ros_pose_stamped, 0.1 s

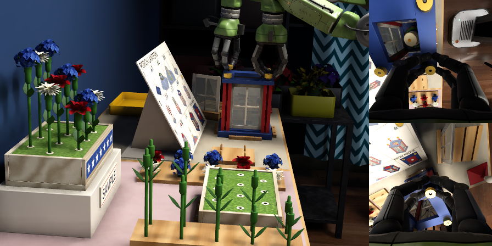R 653 -66 204, 7 -3 -100, -41 -91 0, 0, tips 19 -9 143, 18 6 143, -18 17 146, -18 -18 146. L 514 46 204, -1 -7 -100, -100 10 0, 0, tips 18 10 144, 18 -5 142, -18 -18 146, -18 18 147. Base. Camera 620 1903 537, 8 -96 -26, -100 -9 3
right_pose: {position: {x: 0.6527, y: -0.0657, z: 0.2035}, orientation: {x: 0.977, y: -0.210, z: 0.035, w: 0.010}}
right_gripper: {position: 0.0000}
right_thumb: {thumb_x: 0.0187, thumb_y: -0.0091, thumb_z: 0.1434}
right_index: {index_x: 0.0184, index_y: 0.0063, index_z: 0.1425}
right_middle: {middle_x: -0.0184, middle_y: 0.0170, middle_z: 0.1459}
right_ring: {ring_x: -0.0184, ring_y: -0.0181, ring_z: 0.1460}
left_pose: {position: {x: 0.5143, y: 0.0461, z: 0.2037}, orientation: {x: 0.671, y: -0.740, z: 0.023, w: 0.025}}
left_gripper: {position: 0.0000}
left_thumb: {thumb_x: 0.0184, thumb_y: 0.0096, thumb_z: 0.1436}
left_index: {index_x: 0.0184, index_y: -0.0052, index_z: 0.1422}
left_middle: {middle_x: -0.0184, middle_y: -0.0176, middle_z: 0.1460}
left_ring: {ring_x: -0.0184, ring_y: 0.0178, ring_z: 0.1467}
base: {forward: 0.0000, left: 0.0000, turn_left: 0.000}

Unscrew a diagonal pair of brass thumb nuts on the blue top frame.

right_pose: {position: {x: 0.6539, y: -0.0617, z: 0.2066}, orientation: {x: 0.996, y: -0.076, z: 0.036, w: 0.005}}
right_thumb: {thumb_x: 0.0187, thumb_y: -0.0088, thumb_z: 0.1433}
right_index: {index_x: 0.0184, index_y: 0.0066, index_z: 0.1423}
right_middle: {middle_x: -0.0184, middle_y: 0.0046, middle_z: 0.1416}
right_ring: {ring_x: -0.0184, ring_y: -0.0061, ring_z: 0.1416}
left_pose: {position: {x: 0.5189, y: 0.0456, z: 0.2069}, orientation: {x: 0.765, y: -0.643, z: 0.025, w: 0.022}}
left_gripper: {position: 0.0002}
left_thumb: {thumb_x: 0.0184, thumb_y: 0.0088, thumb_z: 0.1429}
left_index: {index_x: 0.0184, index_y: -0.0045, index_z: 0.1420}
left_middle: {middle_x: -0.0184, middle_y: -0.0046, middle_z: 0.1413}
left_ring: {ring_x: -0.0184, ring_y: 0.0030, ring_z: 0.1415}
